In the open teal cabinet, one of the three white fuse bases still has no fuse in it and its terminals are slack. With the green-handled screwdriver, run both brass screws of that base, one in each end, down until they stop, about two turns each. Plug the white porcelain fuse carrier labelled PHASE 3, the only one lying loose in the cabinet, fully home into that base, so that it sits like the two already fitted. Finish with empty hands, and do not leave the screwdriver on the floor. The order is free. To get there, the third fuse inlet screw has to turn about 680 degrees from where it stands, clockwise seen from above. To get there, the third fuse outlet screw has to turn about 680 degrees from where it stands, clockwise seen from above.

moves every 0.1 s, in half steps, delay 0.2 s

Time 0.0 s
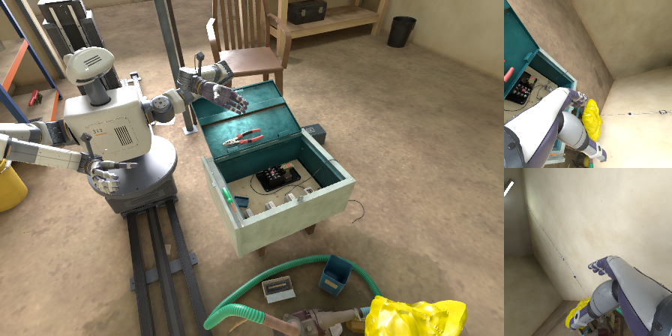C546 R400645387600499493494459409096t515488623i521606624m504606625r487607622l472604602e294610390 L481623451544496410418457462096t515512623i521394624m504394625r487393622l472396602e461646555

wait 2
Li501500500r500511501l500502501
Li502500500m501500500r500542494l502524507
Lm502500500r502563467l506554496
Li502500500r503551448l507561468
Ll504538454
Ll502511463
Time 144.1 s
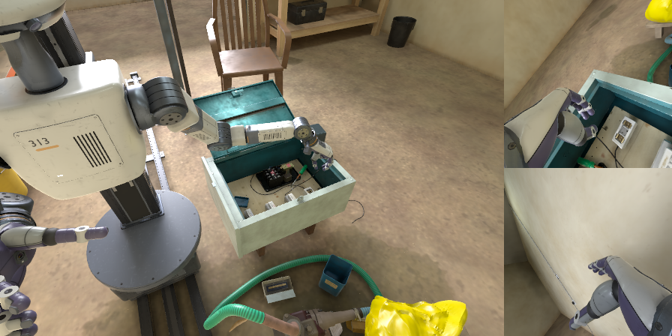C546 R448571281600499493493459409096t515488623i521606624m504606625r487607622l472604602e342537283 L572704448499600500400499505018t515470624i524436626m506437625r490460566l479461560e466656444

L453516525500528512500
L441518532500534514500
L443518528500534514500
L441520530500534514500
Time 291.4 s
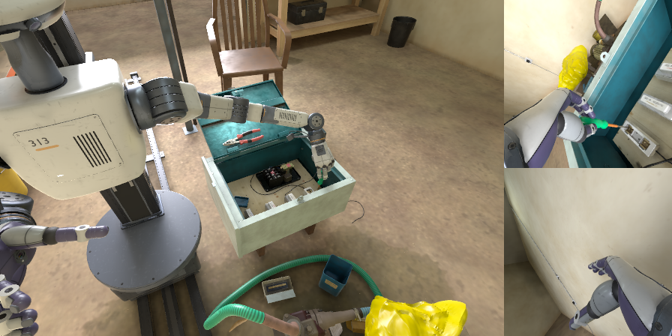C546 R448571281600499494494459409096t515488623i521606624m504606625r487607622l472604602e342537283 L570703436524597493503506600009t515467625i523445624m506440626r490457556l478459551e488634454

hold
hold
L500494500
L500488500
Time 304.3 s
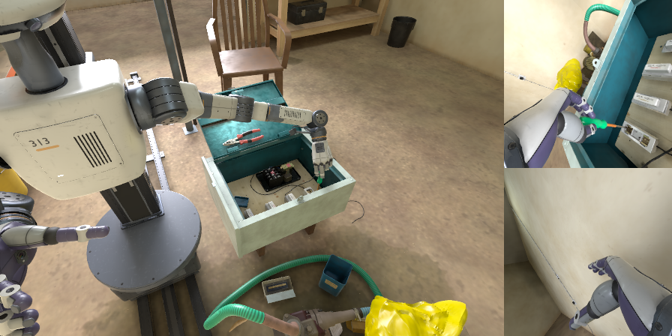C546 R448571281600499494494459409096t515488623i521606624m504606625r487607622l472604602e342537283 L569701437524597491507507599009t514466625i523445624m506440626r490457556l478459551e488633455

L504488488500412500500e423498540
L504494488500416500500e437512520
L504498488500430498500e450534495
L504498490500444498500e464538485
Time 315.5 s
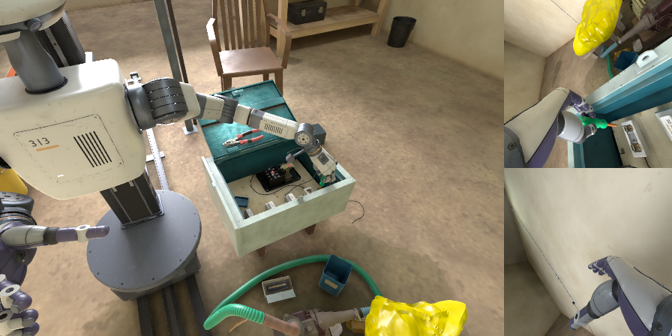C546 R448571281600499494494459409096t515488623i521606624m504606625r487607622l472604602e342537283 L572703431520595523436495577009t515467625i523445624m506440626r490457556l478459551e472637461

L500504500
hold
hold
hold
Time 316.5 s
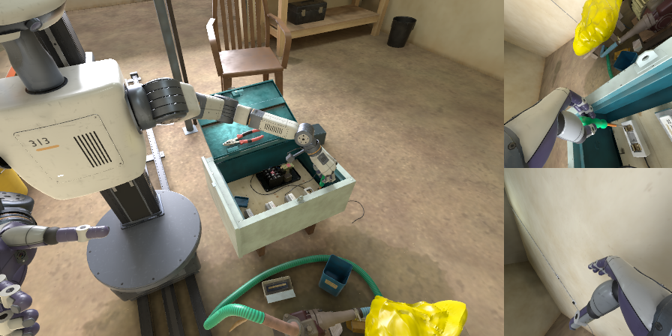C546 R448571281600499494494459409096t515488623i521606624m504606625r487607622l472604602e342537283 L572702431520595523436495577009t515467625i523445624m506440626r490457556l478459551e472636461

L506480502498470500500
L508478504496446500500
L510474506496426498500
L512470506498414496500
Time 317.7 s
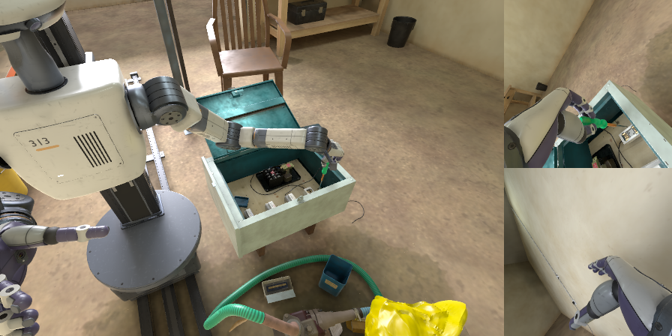C546 R448571281600499494494459409096t515488623i521606624m504606625r487607622l472604602e342537283 L574684434489596524414503450009t515467625i523445624m506440626r490457556l478459551e481655435

L500468500506412498500e574478436
L500474498504426498500
L502478498504438498500e554480444
L502482500504446500500e545490411
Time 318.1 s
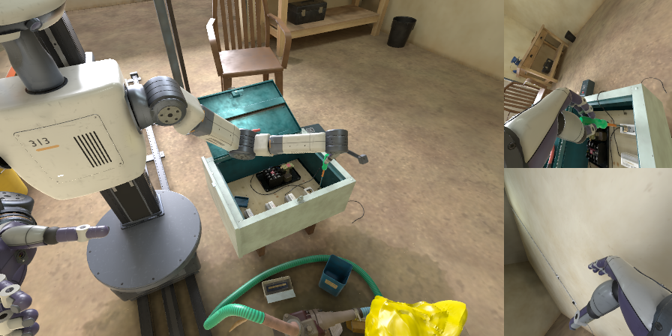C546 R448571281600499494494459409096t515488623i521606624m504606625r487607622l472604602e342537283 L573678434480597516460507409009t515467625i523445624m506440626r490457556l478459551e495651423

L504482500504440500500e550484375
L502488496504430500500e560460372
L504490496504422500500e573426396
L506496498506418500500e580394432
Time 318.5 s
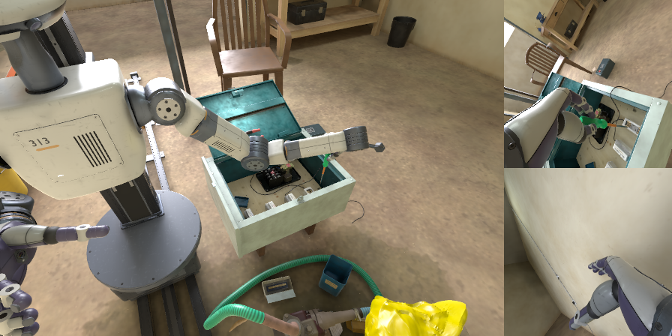C546 R448571281600499494494459409096t515488623i521606624m504606625r487607622l472604602e342537283 L573674434476597508502509400009t515467625i523445624m506440626r490457556l478459551e506647402

L506500498506426502500e577380474
L506500498504444502500
L504498500502464500500
L502500500502484500500e516464514
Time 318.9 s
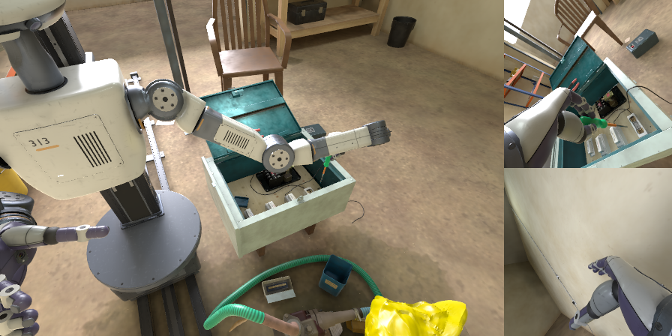C546 R448571281600499494494459409096t515488623i521606624m504606625r487607622l472604602e342537283 L574674433473596497554512416009t515467625i523445624m506440626r490457556l478459551e521625395

hold
hold
hold
hold
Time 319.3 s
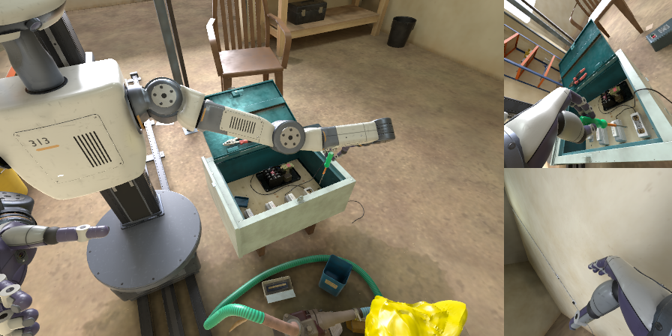C546 R448571281600499494494459409096t515488623i521606624m504606625r487607622l472604602e342537283 L575674433474596495563513423009t515467625i523445624m506440626r490457556l478459551e523620397

hold
R500502500 L500502500
R500512500e500512500 L500512500e500512500
R500528500e500528500 L500526502e500528500
R500544500e500542498 L500542500e500540502
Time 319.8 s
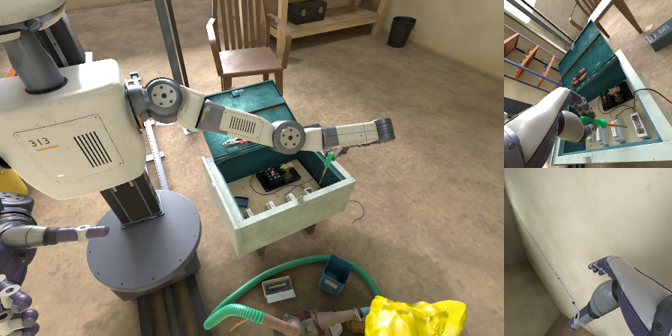C546 R448572281600499494494459409096t515488623i521606624m504606625r487607622l472604602e342537283 L575675433474596495562513423009t515467625i523445624m506440626r490457556l478459551e523621397

R500554500e504550496 L500552500e502540506
R500552500e504548496 L500552500e502540504
R500544500e502544498 L500544500e500540502
R500540500e500540500 L500540500e500540500
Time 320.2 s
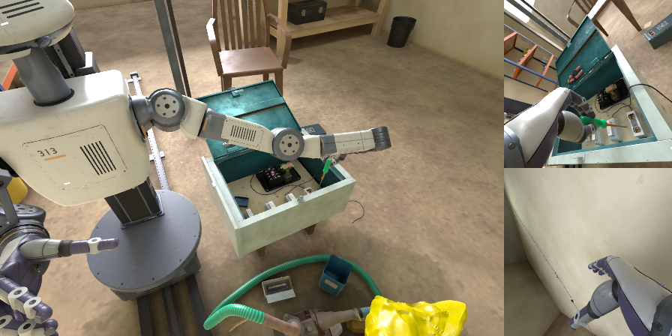C546 R448582281600499494494459409096t515488623i521606624m504606625r487607622l472604602e343547283 L575685433474596495562513423009t515467625i523445624m506440626r490457556l478459551e523629398

R500538500e500540502 L500538500e500540500
R500540500e500540502 L500538500e500542498
R500540500e500542500 L500540500e500542498
R500540500e500540500 L500540500e500540500
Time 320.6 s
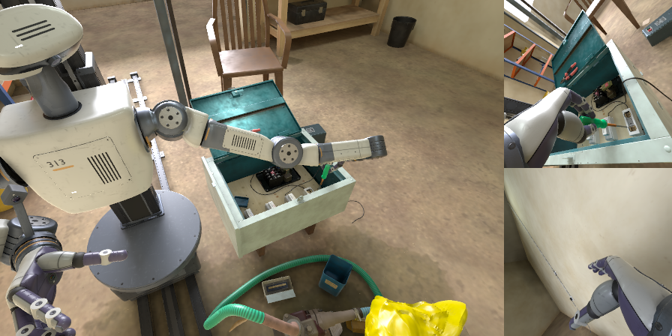C546 R448590281600499494494459409096t515488623i521606624m504606625r487607622l472604602e343555283 L575693433474596495562513423009t515467625i523445624m506440626r490457556l478459551e523638398

R500534500e496538504 L500534500e500542498
R500520500e494526506 L500520500e500534494
Le500516496
L500498500
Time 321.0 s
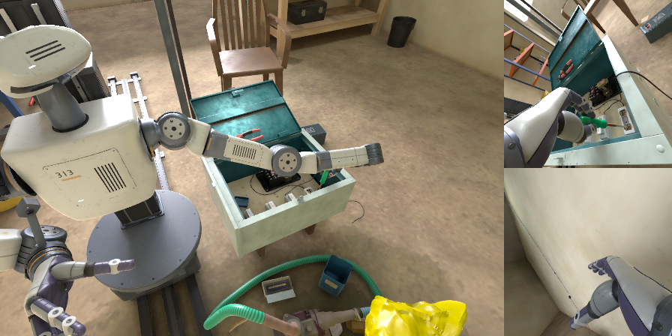C546 R448597281600499494494459409096t515488623i521606624m504606625r487607622l472604602e342563283 L575700433474596495562513423009t515467625i523445624m506440626r490457556l478459551e523646397

hold
hold
L500502500
L500506502
L500510502
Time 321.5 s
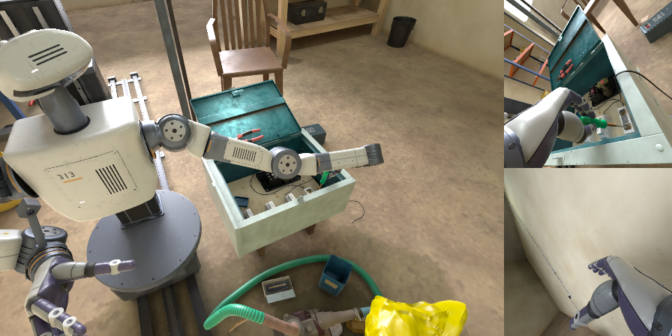C546 R448597281600499494494459409096t515488623i521606624m504606625r487607622l472604602e342563283 L575700433474596495562513423009t515467625i523445624m506440626r490457556l478459551e523646397

L500512502
L498514500
hold
hold
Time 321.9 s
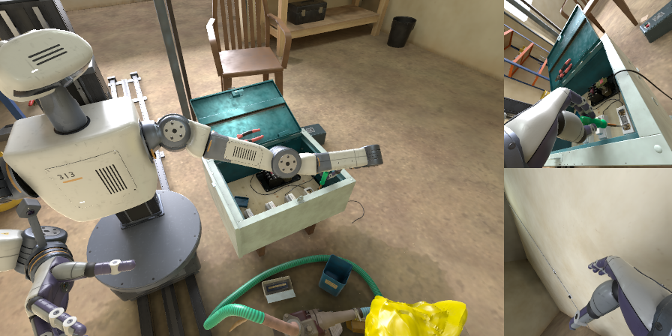C546 R448597281600499494494459409096t515488623i521606624m504606625r487607622l472604602e342563283 L575701434474596495562513423009t515467625i523445624m506440626r490457556l478459551e523646398

L500500500
hold
hold
L502502500
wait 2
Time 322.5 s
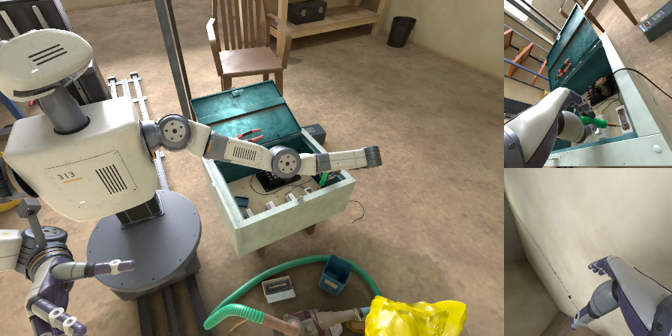C546 R448597281600499494494459409096t515488623i521606624m504606625r487607622l472604602e342563283 L574703434474596495562513423009t515467625i523445624m506440626r490457556l478459551e523647398

L500502500
hold
L500502502
L500502502
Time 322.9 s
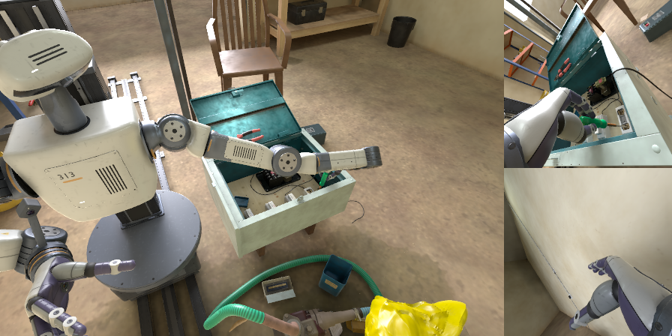C546 R448597281600499494494459409096t515488623i521606624m504606625r487607622l472604602e342563283 L575703434474596495562513423009t515467625i523445624m506440626r490457556l478459551e523646399

L500504500
hold
hold
hold
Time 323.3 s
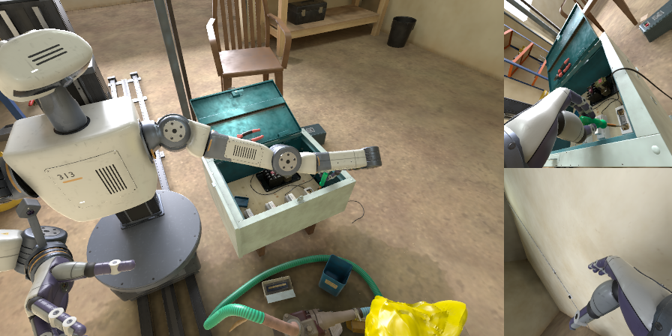C546 R448597281600499494494459409096t515488623i521606624m504606625r487607622l472604602e342563283 L575703434474596495562513423009t515467625i523446624m506440626r490457556l478459551e523645399

L500500500
L500498500
hold
hold
L498502502
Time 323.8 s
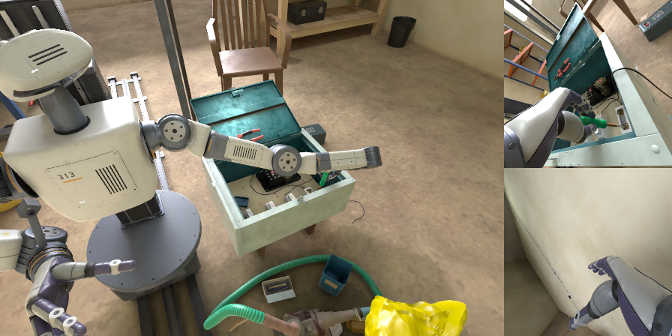C546 R448597281600499494494459409096t515488623i521606624m504606625r487607622l472604602e342563283 L575703434474596495562513423009t515467625i523446624m506440626r490457556l478459551e523646399

hold
L500502500
L500504498
hold
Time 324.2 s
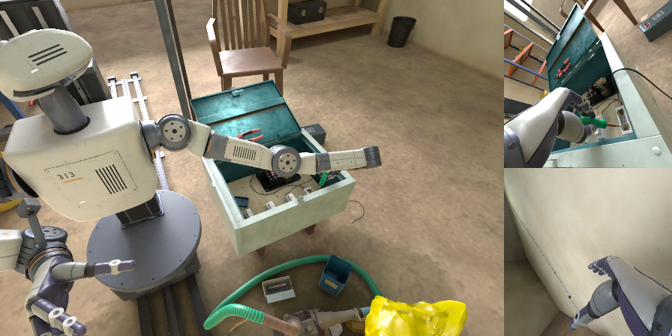C546 R448597281600499494494459409096t515488623i521606624m504606625r487607622l472604602e342563283 L574703434474596495562513423009t515467625i523446624m506440626r490457556l478459551e523646399

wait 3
L502504498
L502504496
hold
hold
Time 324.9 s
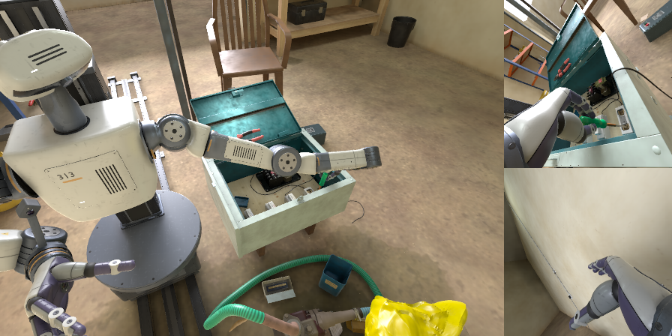C546 R448597281600499494494459409096t515488623i521606624m504606625r487607622l472604602e342563283 L575703434474596495562513423009t515467625i523446624m506440625r490457556l478459551e523646399

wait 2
L500500500
L500498500
L500498500
Lt500489497i499501500m500506498
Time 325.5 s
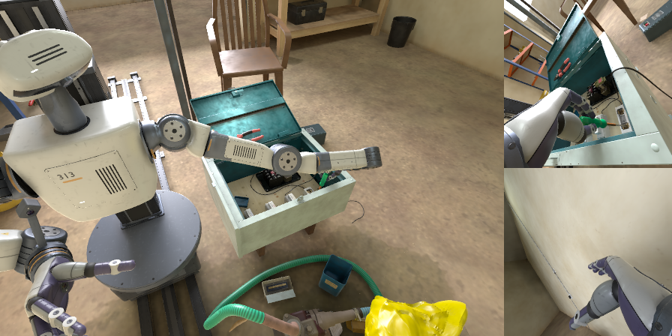C546 R448597281600499494494459409096t515488623i521606624m504606625r487607622l472604602e342563283 L575703433474596495562513423009t515467625i523446624m506440625r490457556l478459551e523645399

L500498500
hold
hold
hold
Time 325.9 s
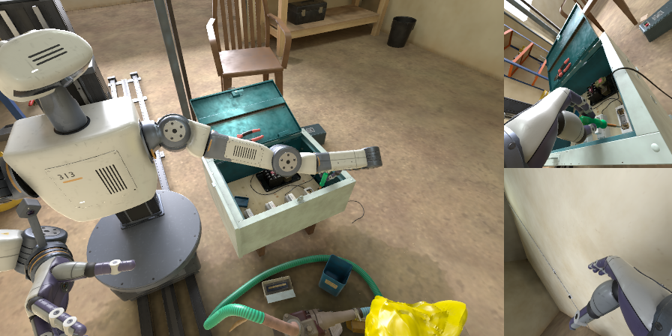C546 R448597281600499494494459409096t515488623i521606624m504606625r487607622l472604602e342563283 L575703433474596495562513423009t515466625i523445624m507439626r490457556l478459551e523646399

L498500502
hold
L500500502
hold
L500502500
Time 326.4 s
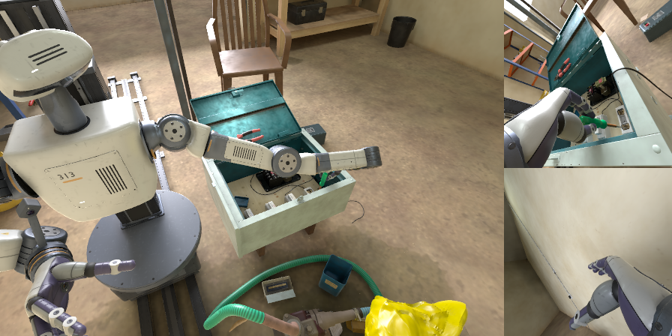C546 R448597281600499494494459409096t515488623i521606624m504606625r487607622l472604602e342563283 L575703434474596495562513423009t515466625i523445624m507439626r490457556l478459551e523646399

L500504500
L500504500
L500504500
hold
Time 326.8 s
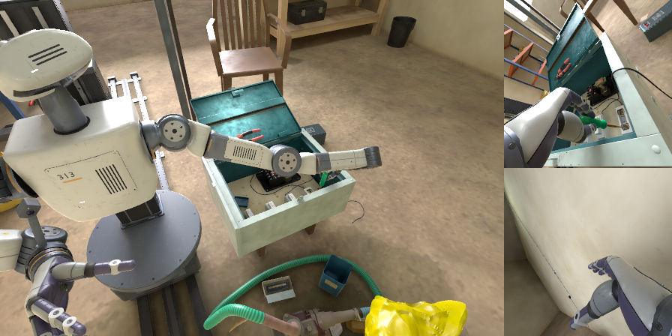C546 R448597281600499494494459409096t515488623i521606624m504606625r487607622l472604602e342563283 L575703434474596495562513423009t515466625i523445624m507439626r490457556l478459551e523646399

Lt500490497m499508497
hold
hold
L498504500
L498504502
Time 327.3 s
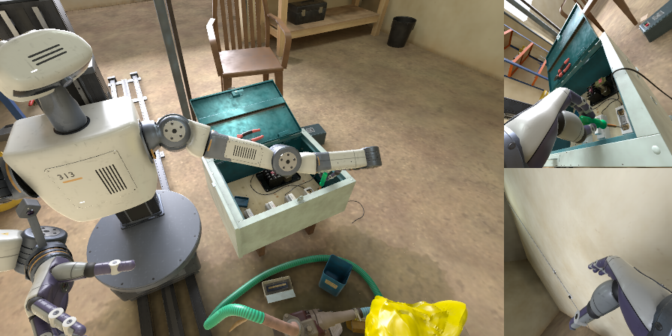C546 R448597281600499494494459409096t515488623i521606624m504606625r487607622l472604602e342563283 L575703434474596495562513423009t514466624i523445624m506439626r490457556l478459551e523646399

L496504504
hold
hold
hold
